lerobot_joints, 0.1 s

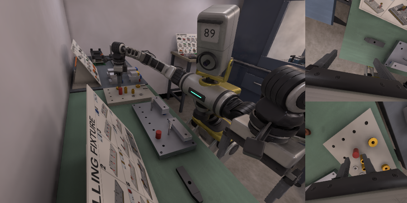R joints 121 70 -97 101 -75 110 -121, 391 -363 76, 0 0 -100, -43 -90 0, 38. L joints 162 69 -130 99 -63 115 -152, 336 391 154, 0 0 -100, 0 -100 0, 110. Torso joints 240. Base. Camera 632 474 449, -43 -75 -50, -88 47 6
{"right_j1.pos": 120.9, "right_j2.pos": 69.9, "right_j3.pos": -96.5, "right_j4.pos": 101.2, "right_j5.pos": -74.9, "right_j6.pos": 109.8, "right_j7.pos": -121.3, "right_grip.pos": 34, "left_j1.pos": 161.8, "left_j2.pos": 69.0, "left_j3.pos": -129.6, "left_j4.pos": 99.1, "left_j5.pos": -63.0, "left_j6.pos": 115.0, "left_j7.pos": -152.3, "left_grip.pos": 100, "t1.pos": 239.8, "forward.pos": 0.0, "left.pos": 0.0, "turn_left.pos": 0.0}

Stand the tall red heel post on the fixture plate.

{"right_j1.pos": 120.2, "right_j2.pos": 71.2, "right_j3.pos": -98.9, "right_j4.pos": 103.3, "right_j5.pos": -75.9, "right_j6.pos": 106.8, "right_j7.pos": -121.3, "right_grip.pos": 29, "left_j1.pos": 161.8, "left_j2.pos": 69.0, "left_j3.pos": -129.6, "left_j4.pos": 99.1, "left_j5.pos": -63.0, "left_j6.pos": 115.0, "left_j7.pos": -152.4, "left_grip.pos": 100, "t1.pos": 239.4, "forward.pos": 0.0, "left.pos": 0.0, "turn_left.pos": 0.0}
